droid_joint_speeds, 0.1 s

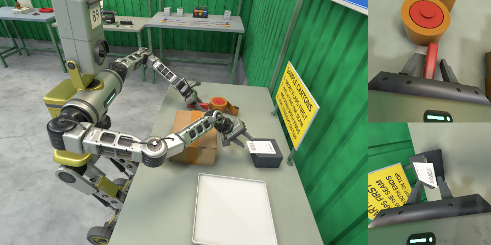R joints 80 2 -80 55 37 -57 146, 697 21 108, 77 10 -63, -62 -9 -78, 39. L joints 65 83 -87 116 37 -41 61, 483 383 21, 71 3 -71, 5 -100 0, 55. Torso joints 311. Base. Camera 495 -676 753, -9 77 -63, 99 13 2

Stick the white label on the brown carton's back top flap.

[-0.09, -0.28, -0.03, -0.59, -0.14, 0.34, -0.07, 0.64, 0.00, 0.00, 0.00, -0.01, 0.00, 0.01, 0.00, 0.50, 0.000, 0.000, 0.000, 0.00]
